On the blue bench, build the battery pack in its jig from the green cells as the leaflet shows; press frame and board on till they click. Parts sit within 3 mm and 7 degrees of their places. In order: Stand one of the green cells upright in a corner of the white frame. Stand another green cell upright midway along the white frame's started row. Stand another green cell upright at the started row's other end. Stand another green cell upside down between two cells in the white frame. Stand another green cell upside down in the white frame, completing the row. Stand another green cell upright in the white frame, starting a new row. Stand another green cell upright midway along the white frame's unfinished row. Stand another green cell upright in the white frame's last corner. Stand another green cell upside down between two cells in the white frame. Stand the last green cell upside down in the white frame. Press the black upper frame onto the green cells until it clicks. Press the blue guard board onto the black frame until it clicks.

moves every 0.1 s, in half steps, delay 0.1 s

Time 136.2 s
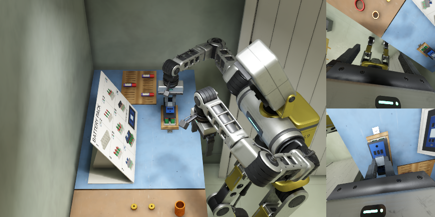C544 R509846611500600500400500500020e563801658 L534789503500600500464500593110e572749444

R499504511
hold
R498500499500498500500
hold
hold
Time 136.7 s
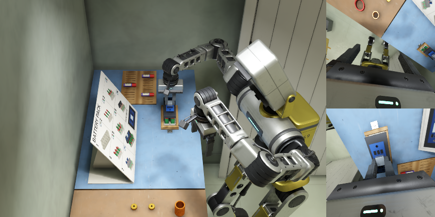C544 R509846613500600500400500499020e564801658 L534789503500600500464500593110e572749444

hold
R501504498
R499508497500502500500
R498510499
R500510500
R500514500
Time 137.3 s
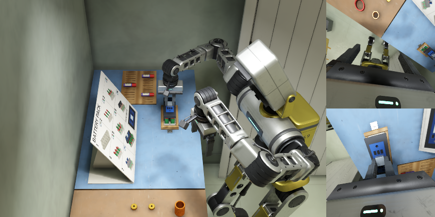C544 R509847612499600500400499500020e564801658 L535789503500600500464500593110e572749444

R500518500
R502522501
R502528501
R502532501
R502538501
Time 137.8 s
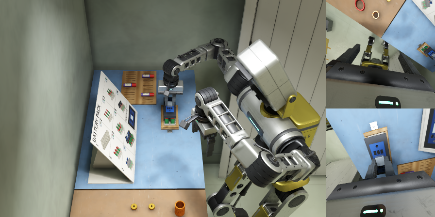C544 R509847612498600500400498500020e564801658 L535789503500600500464500593110e572749444

R502542501
R499504502
hold
R497504501
hold
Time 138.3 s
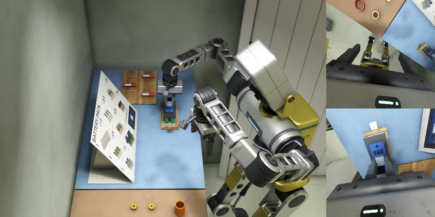C544 R508847612499600500400499500020e564801658 L534789503500600500464500593110e572750444

hold
R500504500500500500500
R503502499
R504500500501500498500
R502498501
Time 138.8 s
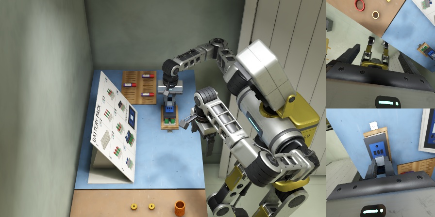C544 R509847612500600500400500500020e564800658 L534789503500600500464500593110e572749444

R501498503
R501498503
hold
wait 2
R499500502
R499502502
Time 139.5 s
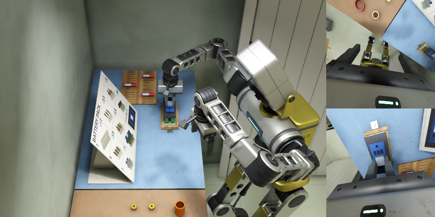C544 R509847613500600500400500500020e564800658 L534789503500600500464500593110e572749444

R499504502
R500508500
R500510500
R500512500
R500512500
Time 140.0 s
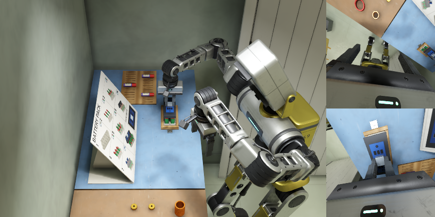C544 R509849613500600500400500500020e564800659 L534789503500600500464500593110e572749444

R500512500
R500514500
R500520500
R500524500 L497502501
R501528503
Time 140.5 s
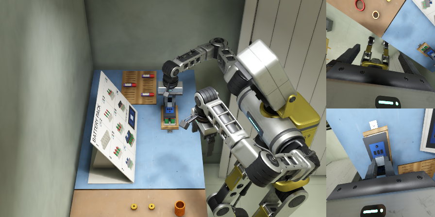C544 R509849613499600500400499500020e564800659 L535789503500600500464500593110e572749444

R501530503
R499532502
R499536502
R496504503
R499504502
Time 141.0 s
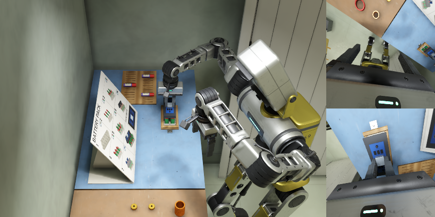C544 R509849613500600500400500500020e564800659 L535790503500600500464500593110e572750443

R499504502
hold
hold
R497504501500500500500
R500500500
hold
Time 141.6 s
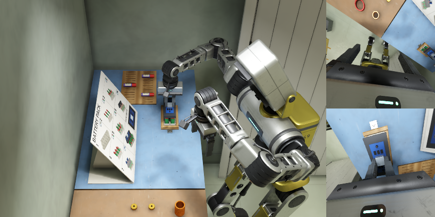C544 R509849613500600500400500500020e564800659 L534789503500600500464500593110e572750444

hold
L500502500
R499500502500500500510
hold
L500500500
hold
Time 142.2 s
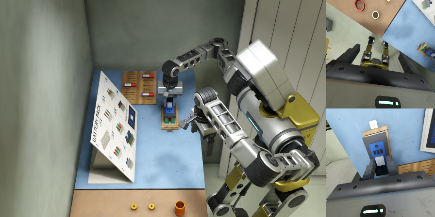C544 R509849613500600500400500500030e565800659 L534790503500600500464500593110e572750444

hold
R501488498
R504472500500500500539
R509454500
R515442501
R518436500
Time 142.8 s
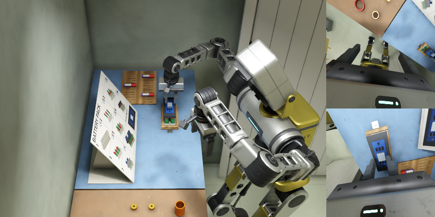C544 R511839613499600500400499500045e565800659 L534790503500600500464500593110e572750444

R521436499
R518442500
R516452499
R512470499
R504488500
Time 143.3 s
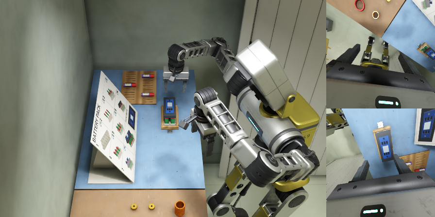C544 R515826613499600500400499500069e564799659 L534790503500600500464500593110e572750444

hold
hold
hold
hold
hold
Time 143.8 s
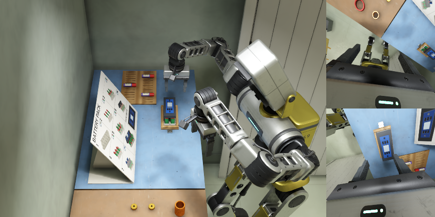C544 R515826613500600500400500500069e564799659 L534790503500600500464500593110e572750444

hold
hold
hold
hold
hold
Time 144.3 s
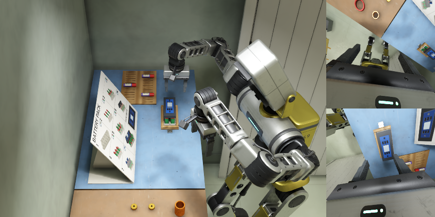C544 R515826613500600500400500500069e564799659 L534790503500600500464500593110e572750444

done
